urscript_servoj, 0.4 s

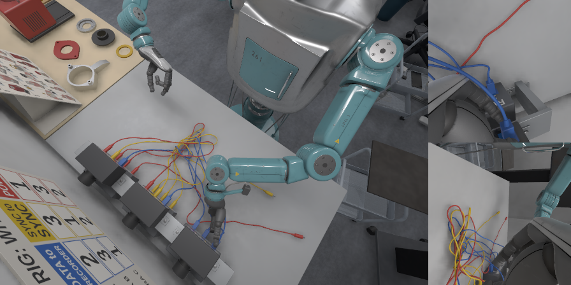R joints 19 85 -19 126 119 -42 -108, 429 -253 203, 65 24 -72, -35 94 0, 13, tips 15 27 124, 15 67 125, 6 43 74. L joints 69 16 -74 72 9 -86 -91, 679 211 136, 83 55 -2, 3 0 100, 13, tips 16 -27 124, 16 -67 126, 7 -44 71. Torso joints 265. Base. Camera 658 155 809, -31 -20 -93, -63 78 4
servoj([0.3347, 1.4766, -0.3341, 2.1917, 2.0728, -0.7300, -1.8779]) # right
rq_move(222) # right
set_thumb([0.015, 0.027, 0.124]) # right
set_index([0.015, 0.067, 0.125]) # right
set_middle([0.006, 0.043, 0.074]) # right
servoj([1.2085, 0.2742, -1.2873, 1.2539, 0.1495, -1.5044, -1.5910]) # left
rq_move(221) # left
set_thumb([0.016, -0.027, 0.124]) # left
set_index([0.016, -0.067, 0.126]) # left
set_middle([0.007, -0.044, 0.071]) # left
set_torso([0.265])
set_base([0.000, 0.000, 0.0000])

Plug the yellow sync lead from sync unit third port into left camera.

servoj([0.3341, 1.4774, -0.3338, 2.1917, 2.0738, -0.7294, -1.8788]) # right
rq_move(221) # right
set_index([0.015, 0.066, 0.125]) # right
set_middle([0.006, 0.044, 0.074]) # right
servoj([1.2112, 0.2469, -1.2902, 1.2516, 0.1445, -1.5285, -1.5839]) # left
set_index([0.016, -0.067, 0.125]) # left
set_middle([0.006, -0.043, 0.074]) # left
